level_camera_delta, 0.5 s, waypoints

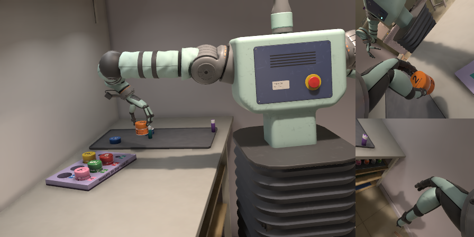R 430 381 1669, 0 100 -1, -7 1 100, 81, tips 13 -10 103, 18 89 104, 3 90 105. L -177 420 1593, 0 100 0, -95 0 30, 41, tips 13 -13 104, 20 -67 105, 5 -66 105. Base. Camera 544, -2 25 97, 100 8 0

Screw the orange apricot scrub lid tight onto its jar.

R501500501500500500500t500500500 L461500468500413500485t504460485i498522495m500520493 B500500500
